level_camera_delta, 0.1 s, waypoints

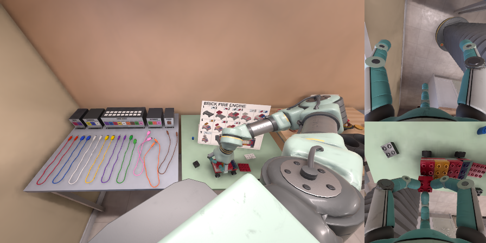R 196 620 297, 0 100 2, 94 1 -35, 23, tips 0 -19 132, 17 10 133, -16 9 132. L -476 296 -80, 0 100 0, 70 0 72, 142, tips 0 82 147, 71 -41 147, -71 -41 147. Base. Head -31 45. Camera 725, 0 71 70, 100 0 0

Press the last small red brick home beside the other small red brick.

R503499496501499500485t500501500i498498499m503498499 L500500499500501499500 B500500500 E496500
